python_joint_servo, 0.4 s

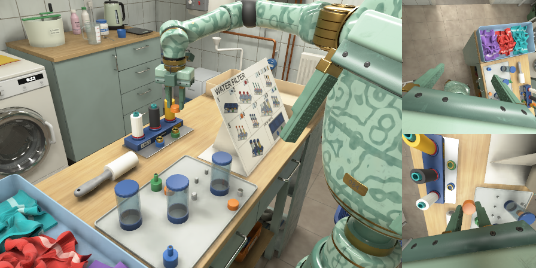R joints 96 85 -103 101 -121 96 -62, 379 -500 195, -1 0 -100, -76 65 1, 30. L joints 123 46 -93 113 127 -103 109, 466 176 443, 41 -7 -91, 13 -98 13, 110. Torso joints 419. Base. Camera 670 315 598, -37 -78 -51, -91 41 3
right.servo_j([1.682, 1.480, -1.797, 1.757, -2.105, 1.679, -1.090])
right.gripper.move(0.030)
left.servo_j([2.153, 0.799, -1.625, 1.968, 2.222, -1.799, 1.898])
left.gripper.move(0.110)
torso.move(0.419)
base.move(0.000, 0.000, 0.000)

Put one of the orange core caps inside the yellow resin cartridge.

right.servo_j([1.664, 1.575, -1.758, 1.530, -2.098, 1.715, -1.378])
right.gripper.move(0.024)
